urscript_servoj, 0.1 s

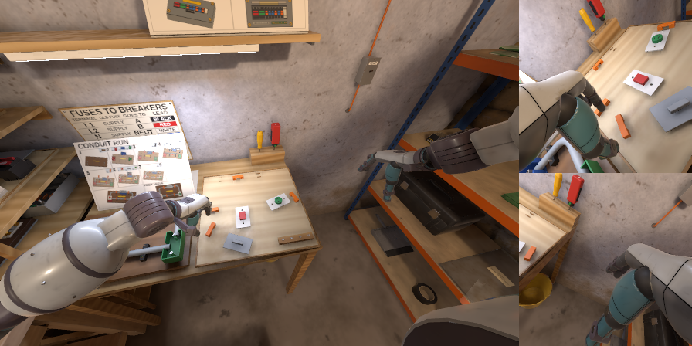R joints -2 130 -25 128 22 -15 104, 501 -481 1064, 0 0 -100, 100 0 0, 119, tips 21 -14 152, 30 130 154, 6 130 155. L joints 35 55 -44 136 33 -74 40, 492 154 947, -1 1 -100, -92 39 1, 41, tips 21 -16 153, 21 -100 155, 9 -54 93. Torso joints 545. Base. Head -8 45. Camera 140 -11 1527, 70 -10 -71, -14 -99 0
servoj([-0.0381, 2.2738, -0.4377, 2.2355, 0.3898, -0.2675, 1.8216]) # right
rq_move(0) # right
set_thumb([0.021, -0.014, 0.152]) # right
set_index([0.030, 0.130, 0.154]) # right
set_middle([0.006, 0.130, 0.155]) # right
servoj([0.6137, 0.9512, -0.7617, 2.3663, 0.5764, -1.2939, 0.6922]) # left
rq_move(168) # left
set_thumb([0.021, -0.016, 0.153]) # left
set_index([0.021, -0.100, 0.155]) # left
set_middle([0.009, -0.054, 0.093]) # left
set_torso([0.545])
set_base([0.000, 0.000, 0.0000])
set_head([-0.1360, 0.7840])

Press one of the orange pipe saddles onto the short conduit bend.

servoj([-0.0345, 2.2724, -0.4396, 2.2379, 0.3887, -0.2684, 1.8217]) # right
servoj([0.6153, 0.9131, -0.7829, 2.3482, 0.5494, -1.2918, 0.6811]) # left
rq_move(165) # left
set_thumb([0.021, -0.015, 0.153]) # left
set_index([0.021, -0.101, 0.155]) # left
